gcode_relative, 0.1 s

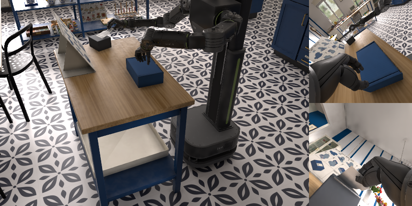R 535 -529 890, 85 30 -42, 40 14 91, 0, tips 13 38 103, 17 46 105, 3 46 105, -10 41 101, -23 43 92. L 512 108 937, -10 -2 -99, -14 99 0, 30, tips 12 -18 105, 18 -60 105, 3 -61 105, -11 -61 102, -23 -63 91. Base. Camera 1009 1379 1651, -32 -74 -59, -92 39 0

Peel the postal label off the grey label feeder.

T1 G91 G1 X-1.3 Y-1.4 Z18.9 A-0.1 B0.1 C-0.6 S0.0
T2 G91 G1 X0.0 Y0.0 Z0.0 A0.0 B0.0 C0.0 S30.3
